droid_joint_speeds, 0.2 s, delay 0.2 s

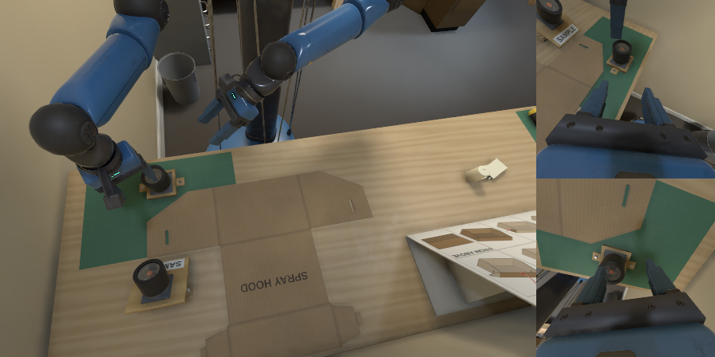R joints -4 11 92 0 -103 137, 504 -183 109, 0 0 -100, 74 -68 0, 68. L joints -41 -25 115 13 -38 163, 338 -51 130, 50 -62 -60, -78 -63 0, 59. Torso joints 831. Base. Camera 645 125 649, -37 -2 -93, -18 98 5

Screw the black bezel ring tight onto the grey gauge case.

[0.06, 0.27, -0.35, 0.01, 0.07, 0.00, 0.28, 0.00, 0.00, 0.00, 0.00, 0.00, 0.00, 0.37, 0.000, 0.000, 0.000, 0.00]
